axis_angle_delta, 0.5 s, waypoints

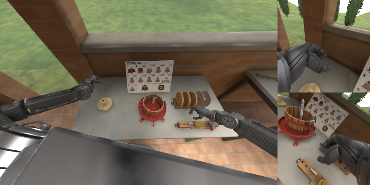R 406 -296 175, -8 21 -98, 88 47 3, 22, tips 12 22 105, 20 56 106, 5 57 106, -8 33 55, -18 33 50. L 496 381 281, 70 -29 -66, -44 -89 -7, 26, tips 13 -20 104, 18 -59 106, 4 -58 105, -10 -59 102, -23 -60 91. Base. Camera 121 14 774, 54 11 -83, 20 -98 0

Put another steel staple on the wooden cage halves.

right position: -1.6 -3.5 -7.5; rotation: 0.10 0.14 -0.98 14.8; gripper: 2.2; thumb: 0.0 0.0 0.0; ring: 0.0 0.0 0.0; little: 0.0 0.0 0.0
left position: 0.0 0.0 0.0; gripper: 2.6; thumb: 0.0 0.0 0.0; middle: 0.0 0.0 0.0; little: 0.0 0.1 0.0
base: 0.0 0.0 0.0
